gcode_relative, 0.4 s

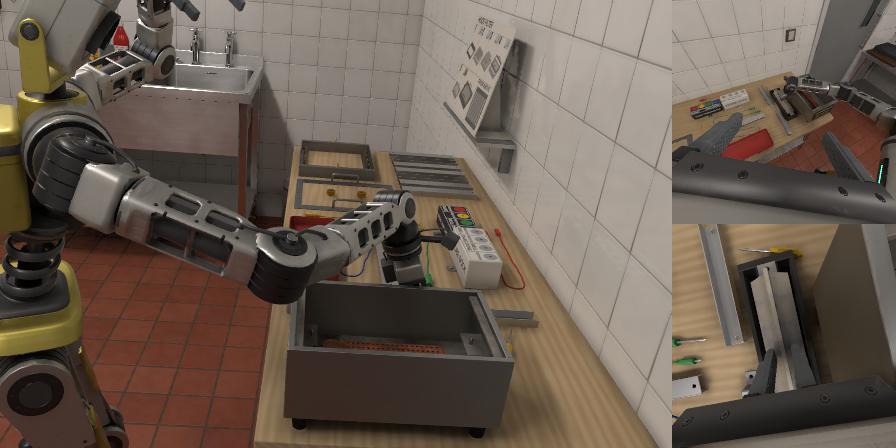R 607 -279 68, 31 -14 -94, -43 -90 0, 22. L 344 133 540, 46 -69 -55, -87 -48 -12, 110. Base. Camera -10 -1084 657, 43 81 -40, 90 -44 8

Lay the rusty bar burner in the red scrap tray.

T1 G91 G1 X-1.3 Y-1.2 Z44.1
